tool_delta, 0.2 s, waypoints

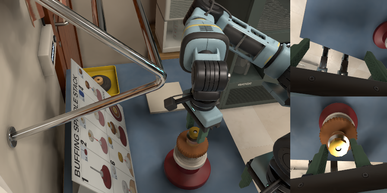R 149 630 474, 0 100 0, -43 0 90, 45. L 239 552 226, 0 100 0, -34 0 94, 110. Base. Camera 828, 1 72 69, 100 -2 0

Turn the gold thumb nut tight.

R500500501500500445500 L500500500
